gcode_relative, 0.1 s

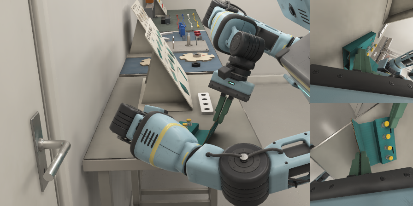R 412 -38 914, 36 9 -93, 88 -38 31, 3. L 551 -30 875, -46 -74 -50, -27 -42 87, 0. Base. Camera 550 1016 1341, 3 -94 -34, -100 -2 -4

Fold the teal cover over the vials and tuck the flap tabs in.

T1 G91 G1 X0.0 Y0.0 Z0.0 A0.0 B0.0 C0.0 S0.2
